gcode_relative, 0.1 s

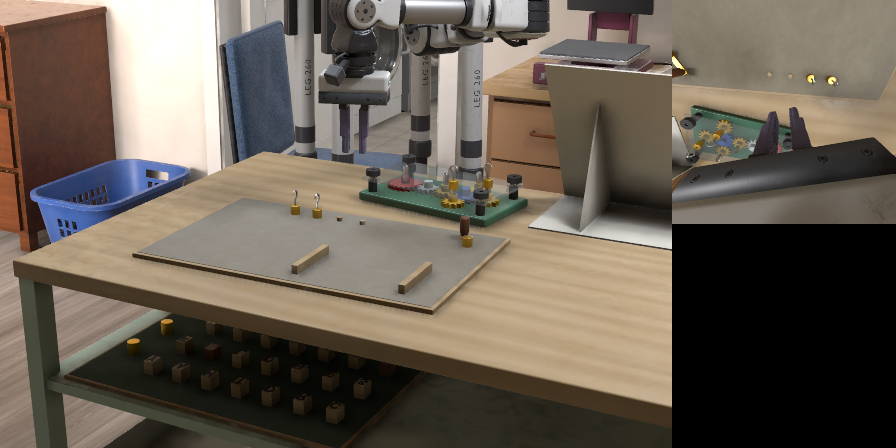R 675 -346 131, -1 0 -100, -50 -87 0, 16. Base. Camera 2338 -992 604, -89 33 -32, 35 94 -1

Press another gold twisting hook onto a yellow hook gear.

G91 G1 X-3.6 Y-15.0 Z-9.8 A0.1 B-0.2 C-4.5 S16.4
